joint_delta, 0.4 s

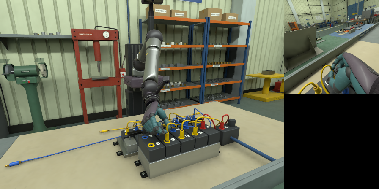R joints 6 65 -19 72 -16 -18 87, 801 -194 954, 67 30 -68, 50 -86 11, 0, tips 19 36 105, 19 56 107, 6 44 72, -10 40 64, -21 40 58. Torso joints 745. Base. Camera 1193 -436 1212, -90 35 -25, 37 93 -3

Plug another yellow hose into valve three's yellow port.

R487530481490514489509500t500511495i503487493m500500496r500500496l501500496
